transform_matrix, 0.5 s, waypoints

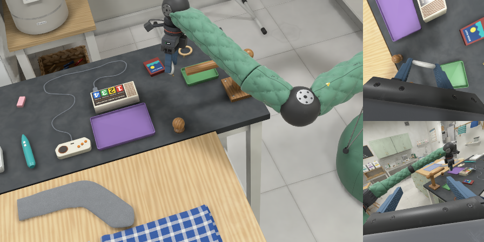R 640 -14 340, -4 100 -7, 100 4 -5, 110. L 866 517 146, 9 28 -95, 1 -96 -28, 54. Camera 326 1766 1384, 26 -61 -75, -95 -29 -10
right matrix: 0.050 0.998 -0.042 0.640 0.074 0.039 0.997 -0.014 0.996 -0.053 -0.072 0.340; gripper: 0.110
left matrix: 0.996 0.010 0.094 0.866 -0.017 -0.959 0.283 0.517 0.093 -0.283 -0.955 0.146; gripper: 0.054

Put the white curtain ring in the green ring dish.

right matrix: 0.049 0.998 -0.042 0.640 0.072 0.038 0.997 -0.014 0.996 -0.052 -0.070 0.340
left matrix: 0.854 -0.516 -0.074 0.854 -0.429 -0.777 0.461 0.456 -0.295 -0.362 -0.884 0.124; gripper: 0.049
